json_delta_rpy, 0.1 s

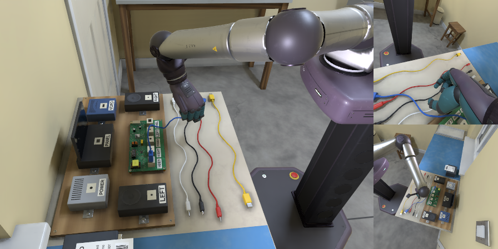R 489 13 78, 4 -26 -97, -67 71 -22, 17, tips 15 25 124, 15 70 125, 7 43 74, -10 40 66, -22 39 59. Base. Camera 545 690 656, -5 -74 -68, -100 4 3

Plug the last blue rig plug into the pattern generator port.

{"arm": {"position": {"x": -5.5, "y": -17.7, "z": -4.4}, "rotation": {"roll": -3.4, "pitch": 4.8, "yaw": 2.7}}}
